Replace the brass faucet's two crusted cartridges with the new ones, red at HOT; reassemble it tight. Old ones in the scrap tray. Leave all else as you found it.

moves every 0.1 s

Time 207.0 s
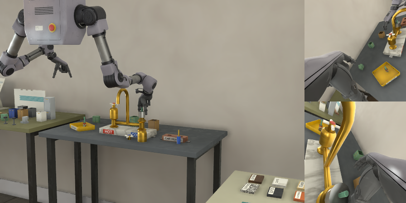C509 R489613859500600500469500595082t509496623i525593626m505593625r489540566l473538560e451553772 L351560904500600500415500448072t515512623i526395625m505456574r489460566l473462559e282540833

R473501511t504511502
R471502494t506508501
R477502480t507502500
R493502473t505498500
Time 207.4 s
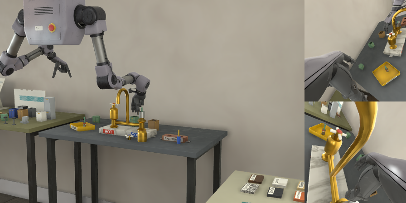C509 R479613858500600501469500595069t514509625i525593626m505593625r489540566l473538560e443555770 L351559904500600500415500448072t515512623i526395625m505456574r489460566l473462559e282540833

R508502474t503494500
R520502481t500493499
R524502490t496491499
R524500503t493492499
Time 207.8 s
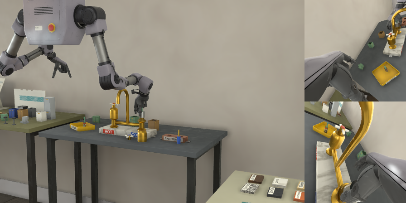C509 R485614849500600500470500595080t522498624i525593626m505593625r489540566l473538560e447554763 L351560903500600500415500448072t515512623i526395625m505456574r489460566l473462559e282540833

R520498516t492497499
R511498525t491503500
R499498530t492507500
R483499525t497509501
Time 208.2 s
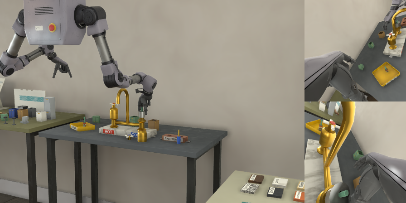C509 R489613857500600500469500595082t510496623i525593626m505593625r489540566l473538560e451553772 L352560903500600500415500448072t515512623i526395625m505456574r489460566l473462559e282540833

R473501512t502507501
R472502493t504505501
R478503479t506501501
R492504472t507497501
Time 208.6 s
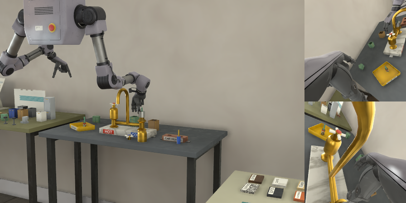C509 R478612857500600501469499595069t512509625i525593626m505593625r489540566l473538560e443555770 L351559904500600500415500448072t515512623i526395625m505456574r489460566l473462559e282540833

R508505472t506493500
R520504478t502491499
R525503488t496489499
R524500503t493492499
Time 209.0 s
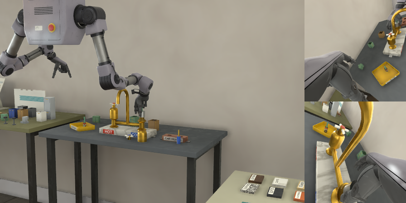C509 R485614849500600500470500595081t522497624i525593626m505593625r489540566l473538560e447555763 L351560903500600500415500448072t515512623i526395625m505456574r489460566l473462559e282540833

R520499516t493497499
R510499524t492504500
R499498529t493507501
R483500524t498508501
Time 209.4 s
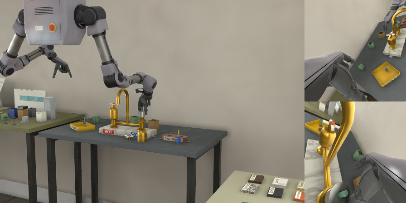C509 R489613858500600500469500595083t510495623i525593626m505593625r489540566l473538560e451553772 L352560903500600500415500448072t515512623i526395625m505456574r489460566l473462559e282540833

R472502511t502507501
R471502494t505507501
R477503479t507502501
R492504472t507499500
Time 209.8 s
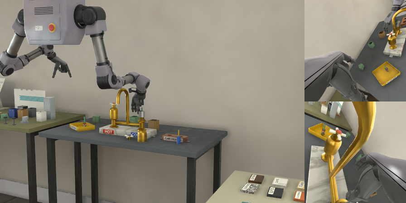C509 R478613857500600500469500595070t514508625i525593626m505593625r489540566l473538560e443555770 L351559904500600500415500448072t515512623i526395625m505456574r489460566l473462559e282540833

R508504472t505495500
R520501481t501494500
R524500492t497494500
R523499505t494497500
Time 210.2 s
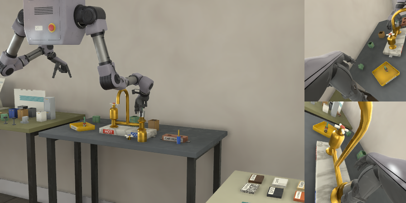C509 R486614850500600500469500595082t520496624i525593626m505593625r489540566l473538560e448554763 L351560903500600500415500448072t515512623i526395625m505456574r489460566l473462559e282540833

R518498512500499500500t494501500
R508498503500498500500t495505500
R499497489500497500500t498508501
R495497478500496500500t500507501
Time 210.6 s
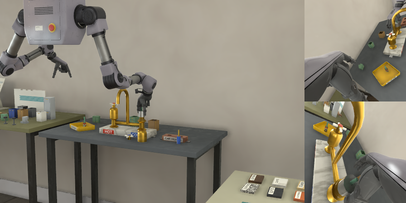C509 R488613848500600500466500594078t513500624i525593626m505593625r489540566l473538560e452553763 L351560904500600500415500448072t515512623i526395625m505456574r489460566l473462559e282540833

R496497478500496500500t501503500
R498498487t501500500
Rt501499500
R500500500t501499500
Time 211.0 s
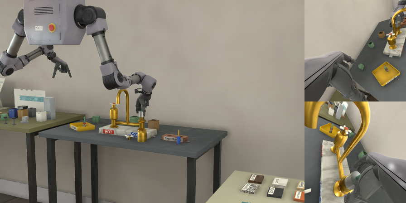C509 R487612844500600500464500593077t514501624i525593626m505593625r489540566l473538560e453553757 L351560904500600500415500448072t515512623i526395625m505456574r489460566l473462559e282540833

hold
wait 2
Rt500504500i500497500m500497500
Rt500505500i500496500m500495500
Rt500505500i500496500m500495500
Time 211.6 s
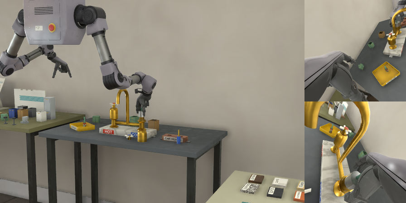C509 R487612844500600500464500593070t515505624i524590626m505589625r489540566l473538560e453553757 L351560904500600500415500448072t515512623i526395625m505456574r489460566l473462559e282540833

Rt500505500i500496500m500495500
Rt500505500i500496500m500495500
Rt500505500i500496500m500495500
Rt500504500i500496500m500495500
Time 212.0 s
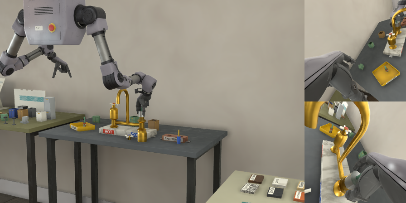C509 R487612844500600500464500593059t515510624i524585626m505583626r489540566l473538560e453553757 L351560904500600500415500448072t515512623i526395625m505456574r489460566l473462559e282540833

Rt500504500i500496500m500495500
Rt500504500i500496500m500495500
Rt500504500i500495500m500495500
Rt500504500i500495500m500495500
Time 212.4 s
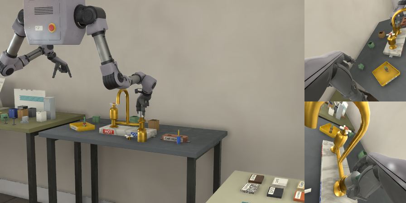C509 R487612844500600500464500593048t515515624i523580626m505577626r489540566l473538560e453553757 L351560904500600500415500448072t515512623i526395625m505456574r489460566l473462559e282540833

Rt500504500i500495500m500495500
Rt500504500i500495500m500495500
Rt500504500i499495500m500494500
Rt500504500i499494500m500497500
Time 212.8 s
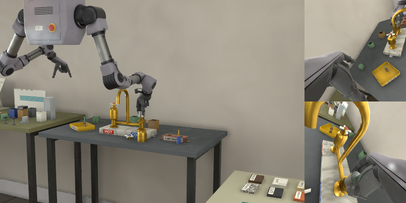C509 R487612844500600500464500593039t515519624i523574626m505572626r489540566l473538560e453553757 L351559904500600500415500448072t515512623i526395625m505456574r489460566l473462559e282540833

Rt500504500i499494500m500500499
Rt500499500i499494500
Rt500501499i500498499m500497499
Rt501512498i500494498m500492498r500500498l500500499
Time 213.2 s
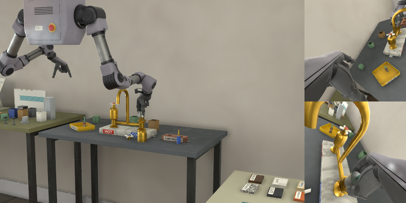C509 R487612844500600500464500593037t515519624i523570625m505572625r489540566l473538560e453553757 L351559904500600500415500448072t515512623i526395625m505456574r489460566l473462559e282540833

Rt502523495i499490497m500488497r500500497l500500497
Rt502526493i499488497m500487496r500500497
Ri499487497r500500497
R500496500t502525493m500486496r500500497l500500498
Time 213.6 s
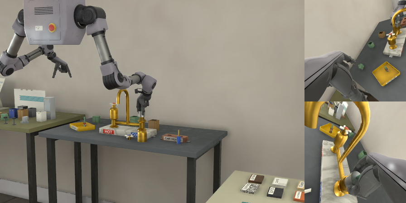C509 R487612844500600500464500593034t515522624i522570625m505571625r489540562l473538557e453553757 L351560904500600500415500448072t515512623i526395625m505456574r489460566l473462559e282540833

R500490500t502526493r500500497l500500498
R501482500i499486496m500486495r500500497l500500498
R501476500t502527492m500485495r500501497l500500498
R500473500t502528491r500501497l500501498
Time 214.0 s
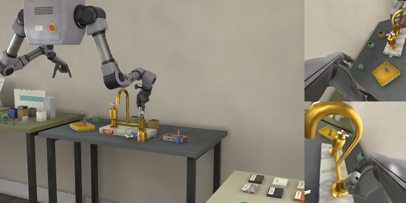C509 R487603844500600500464500593033t515521624i522569625m505571626r488540558l473538554e454552755 L351560904500600500415500448072t515512623i526395625m505456574r489460566l473462559e282540833

R500471500l500501498
R503476496
R507484487r500501499l500501498
R512499477
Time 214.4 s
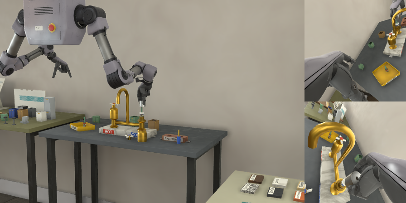C509 R489595841501600500464500593033t515522624i522569625m505571626r488541557l473539552e459550750 L351559904500600500415500448072t515512623i526395625m505456574r489460566l473462559e282540833

R518516470
R521528465m500485494r500501499l500501499
R521531464
R520531465
